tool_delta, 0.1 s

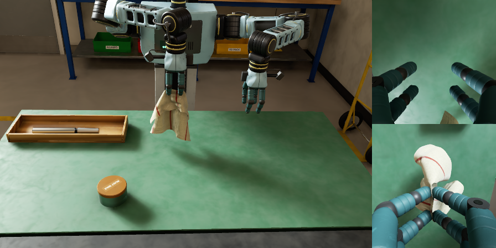R -16 491 926, 0 100 0, -4 0 100, 0, tips 19 -10 129, 19 5 128, -19 5 129, -19 -10 129. L 250 564 977, 0 100 0, 4 0 -100, 44, tips 18 30 131, 19 -30 131, -19 -30 131, -19 31 131. Base. Camera 706, 2 56 83, 100 -4 0

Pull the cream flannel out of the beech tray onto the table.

R500500500500500500500t500526484i500466472m500463469r500537471 L500500500500500500499t500501500i500500500m500500500r500500500 B500500500
